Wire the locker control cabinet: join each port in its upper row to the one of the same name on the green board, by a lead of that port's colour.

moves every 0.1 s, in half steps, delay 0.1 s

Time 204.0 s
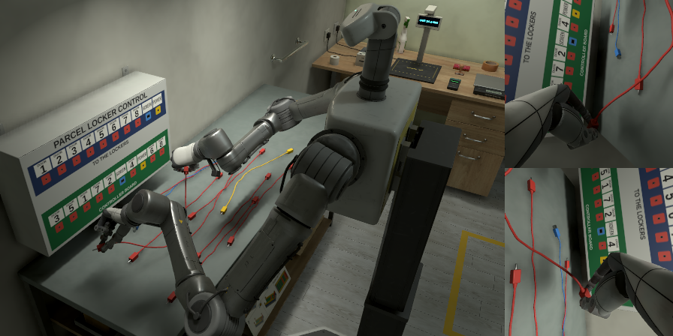C534 R451717562494579561401502488004t516536634i517563636m507549567r489546560e537680602 L405724475446579470548499412002t516462634i518436635m507451567r489454561e490702399

R465452413498468501500t501508498 L503472484501530497500
R466452415497468499500i501493498 L503474484501530497500
R466450415496468500500 L503474484502532499500
R466450415496468501500t501510497i501491497 L503472484502532499500
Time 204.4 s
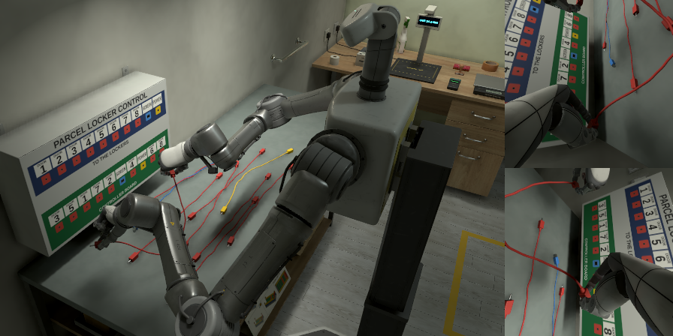C534 R442708543481580557406502466003t516536634i517563635m507548568r489546560e527675595 L405719473442580483527498404002t516462634i518436635m507451567r489454561e488692387

R466450415496468501500t501511497i502488496e456462468 L503472484501532497500
R466452415498468501500t501513496i502487495m500501499e455456466 L501474485501532497500
R465452417497468499500t502515496i503485495 L501474485501532497500
R464452415496468500500t502516495i503484494 L501474485501532497500
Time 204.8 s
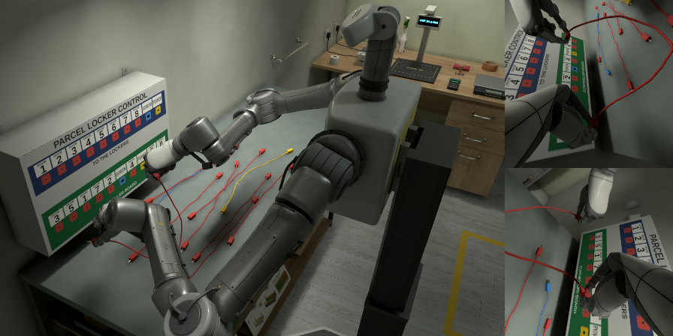C534 R434698525469580551416502446003t516537634i517563635m507549568r489546560e518667588 L405714470440580497504499400002t516462634i518436635m507451567r489454561e485678377

R465450417496468500500t502516494 L501474485501532497500
R465450417496468501500t502516495 L500474483501530497500
R463450420496468501500t502516495 L499476485501530497500
R458448433497468503500t502516495 L487484494502530499500
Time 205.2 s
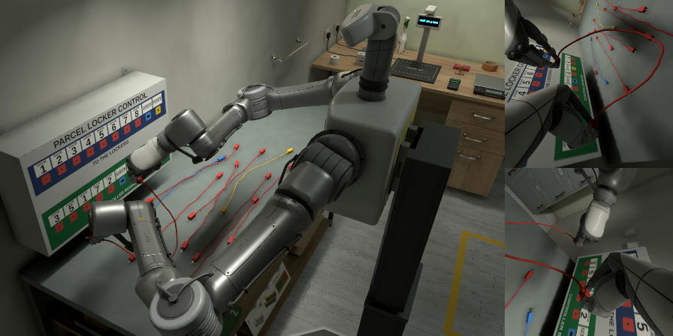C534 R425688507459581541431501428003t516537634i518563635m507549568r489546560e510659579 L405709467442581510482500402002t516462634i518436635m507451567r489454561e482661370

R448446453498470505500 L476494505503530501500
R438448478498472507500 L460508519503528503500
R432452500501476508500 L450520532504524505500
R427460517501482508500 L445526540504518505500
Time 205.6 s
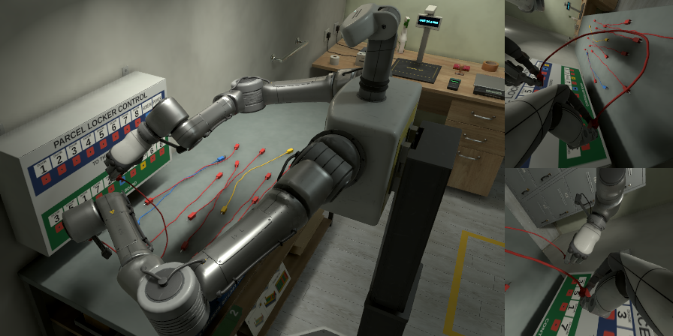C534 R413678497449580531447499415003t516537634i518563635m507549568r489546560e505650572 L398709469444580524462501407002t516462634i518436635m507451567r489454561e476654372

R430472524498486507500 L445524540504514505500
R441486524 L451518535
R453496524 L460512530
R470498518501500502500 L474508521500500500500
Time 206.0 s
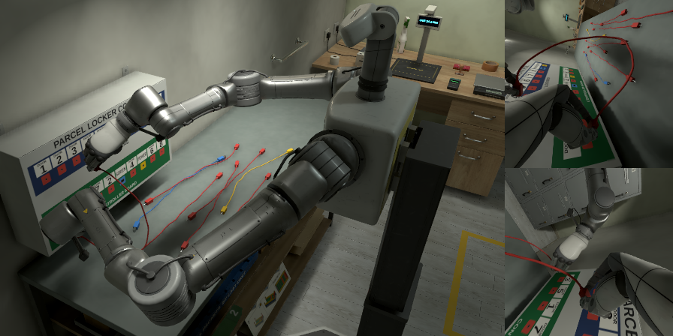C534 R398674501444578527454498411003t516537634i518563635m507549568r489546560e502643569 L386714477445578531455503411002t516462634i518436635m507451567r489454561e469663385

R483500513 L485504512
Rt502513496i501486495 L496498506
R501498504t502508497i501492497
Rt502506498i501493498
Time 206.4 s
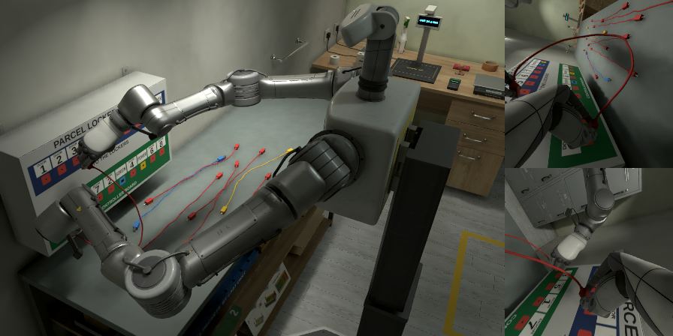C534 R394674503444578527454498411003t516537634i517563635m507549568r489546560e501642567 L383716479445578531454503411002t516462634i518436635m507451567r489454561e466665390

Rm500499501
Ri501493498r500500501
hold
hold
hold
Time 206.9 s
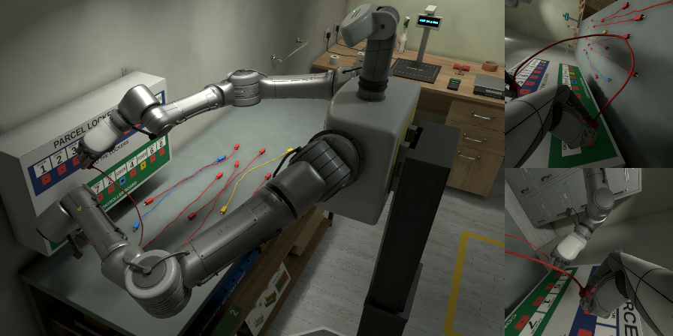C534 R394674503444578527454498411003t516536634i517563636m507548568r489546561e501642567 L383716480445578531454503411002t516462634i518436635m507451567r489454561e466665390

hold
R498498505e500492494 L498496505498500501500
R493498509 L490496508
R489496511 L488496509
R491496510 L490498508
R492496507 L490498508
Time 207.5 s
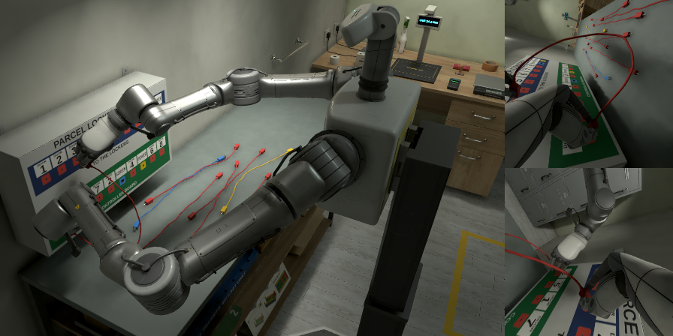C534 R392674504444578527454498411003t516536634i517563636m507548568r489546561e501640566 L381716481445578530454502411002t516462634i518436635m507451567r489454561e465665393

R492498507 L490496508
R496498506499500503500
Rt502508498i501492497 L500496504
Rt502509498i501490497
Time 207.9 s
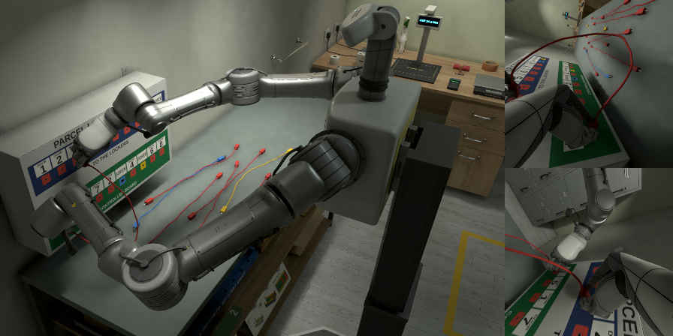C534 R390674505443578527454497411003t516536634i517563636m507548568r489546561e501640565 L379715481445578530454502411002t516462634i518436635m507451567r489454561e464665395

Rt502511497i501489496r500500499
Rt503514496i502486495 Lt504482494i502516494
R498500507t504524491i505476490r500500501 L495498504t505471488i504527488m500500501
R493500511t506537482i508465481r500500501 L489500506t507461480i507536480
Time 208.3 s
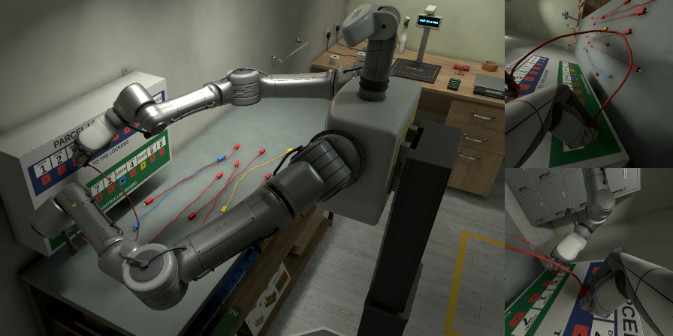C534 R390674505443578527454497411003t516537634i517563635m507548568r489546560e501640565 L379715482445578530455502411002t516462634i517436635m507451567r489454561e463665395

R488502513t506538481i508463479 L486500508t507461480
R488504513t506538481i508462479r500500499 L486502509t507462480i506537479
R487504516t506537481 L485502510t507462480
R482506520t506537481i508462478m500501499 L478504510t507463480m500500499
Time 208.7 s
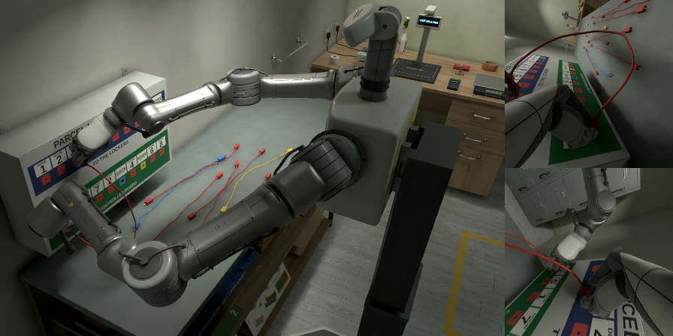C534 R389674506443578526455497411001t517539633i517563635m507548568r489546561e500640564 L377716482445578530454502411000t517460634i518436635m507451568r489454561e462666398

R478508521t506536481 L474506512t506463480
R478508521t506536482 L476506511t505463480
R478508521t505537481 L474506512t504463481
Rt505537481 Lt504464481
